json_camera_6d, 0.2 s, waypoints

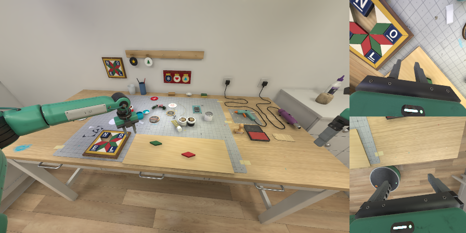R 536 85 380, 0 79 61, 100 2 -3, 110. L -256 93 678, 0 79 61, 86 -31 41, 37. Base. Camera 562, 0 -79 -61
{"right": {"position": [0.536, 0.085, 0.380], "rotation": [0.033, -0.606, 0.794, 0.999, 0.017, -0.029], "gripper": 0.110}, "left": {"position": [-0.256, 0.093, 0.678], "rotation": [-0.511, -0.529, 0.678, 0.860, -0.310, 0.406], "gripper": 0.037}, "base": [0.000, 0.000, 0.000]}

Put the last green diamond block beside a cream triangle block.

{"right": {"position": [0.536, 0.085, 0.380], "rotation": [0.033, -0.606, 0.794, 0.999, 0.017, -0.029], "gripper": 0.110}, "left": {"position": [-0.191, 0.107, 0.672], "rotation": [-0.691, -0.441, 0.573, 0.723, -0.425, 0.545], "gripper": 0.037}, "base": [0.000, 0.000, 0.000]}
